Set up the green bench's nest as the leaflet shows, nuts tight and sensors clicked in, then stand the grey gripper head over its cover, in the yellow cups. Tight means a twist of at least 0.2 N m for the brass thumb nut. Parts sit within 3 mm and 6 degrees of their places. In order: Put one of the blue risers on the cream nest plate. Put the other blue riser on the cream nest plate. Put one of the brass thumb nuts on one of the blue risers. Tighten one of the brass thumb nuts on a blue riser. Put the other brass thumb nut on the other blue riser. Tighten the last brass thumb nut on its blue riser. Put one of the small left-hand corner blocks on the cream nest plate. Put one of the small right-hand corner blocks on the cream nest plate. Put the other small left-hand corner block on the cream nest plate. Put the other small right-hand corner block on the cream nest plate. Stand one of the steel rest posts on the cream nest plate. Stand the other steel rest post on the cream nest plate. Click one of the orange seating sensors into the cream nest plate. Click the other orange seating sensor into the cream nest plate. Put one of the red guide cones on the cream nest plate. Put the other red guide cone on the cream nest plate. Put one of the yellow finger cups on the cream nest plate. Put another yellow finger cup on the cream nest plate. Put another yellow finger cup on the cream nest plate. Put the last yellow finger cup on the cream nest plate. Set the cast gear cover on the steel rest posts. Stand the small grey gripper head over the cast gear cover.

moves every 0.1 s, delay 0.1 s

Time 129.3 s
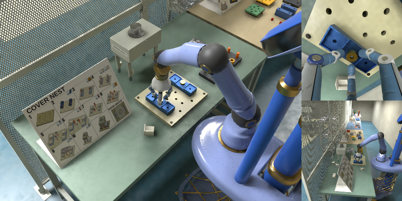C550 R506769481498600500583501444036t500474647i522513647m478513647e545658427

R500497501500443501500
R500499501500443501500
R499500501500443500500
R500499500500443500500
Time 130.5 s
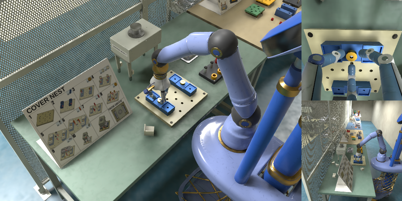C550 R505768481502600499460501592035t500475647i522513647m478513647e554655441

R500499500499443500500
R500499500499443500500
R500500500500442500500
R501500499500443501500
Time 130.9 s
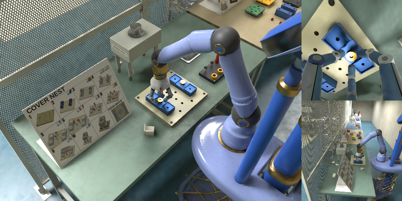C550 R505768481502600500409502542035t500475647i522513647m478513647e556654444

R501500499499443500500
R501500500499443500500
R500500500500443500500
R500500500500443500500
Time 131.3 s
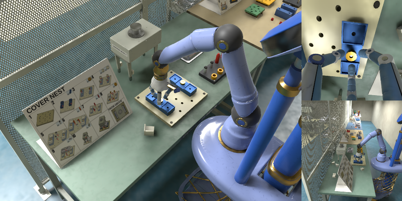C550 R505768481501600501413501451035t500475647i522513647m478513647e559654446

R500500500500443500500
R500500500500442500500
R501499500500442501500
R501499500499443500500
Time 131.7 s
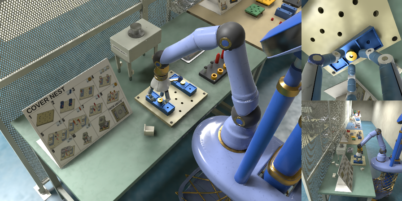C550 R505768480499600502478502403035t500475647i522513647m478513647e561653449

R501500501500443500500
R500501501500443500500
R500502500500442500500
R500505500499449500500
